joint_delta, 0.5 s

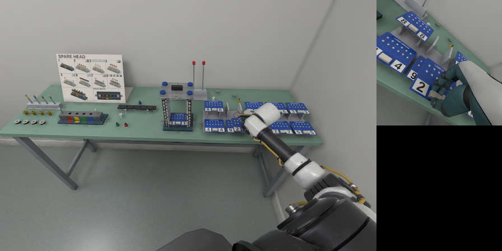R joints 1 50 90 26 -56 37, 451 -567 102, 4 -3 -100, 86 -51 5, 9, tips 15 33 125, 24 57 126, 6 58 125, -10 41 57, -22 41 52. Torso joints 413. Base. Head -28 45. Camera 66 -44 713, 62 -33 -71, -47 -88 0

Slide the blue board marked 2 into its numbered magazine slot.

R549304597312359493491t501515495i499492497m500493497r499500500l501500500 B500500500
